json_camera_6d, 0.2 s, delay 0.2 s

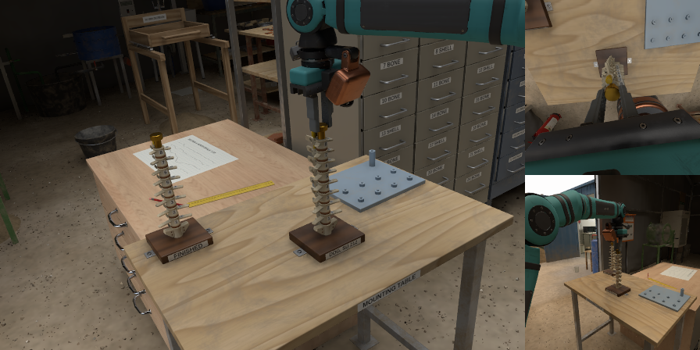R 119 -106 922, 10 90 43, 79 -34 52, 25. Camera 605, -10 -90 -43
{"arm": {"position": [0.119, -0.106, 0.922], "rotation": [-0.610, -0.285, 0.739, 0.785, -0.339, 0.518], "gripper": 0.025}}

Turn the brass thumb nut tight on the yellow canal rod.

{"arm": {"position": [0.120, -0.106, 0.923], "rotation": [-0.276, -0.390, 0.879, 0.956, -0.210, 0.208], "gripper": 0.000}}
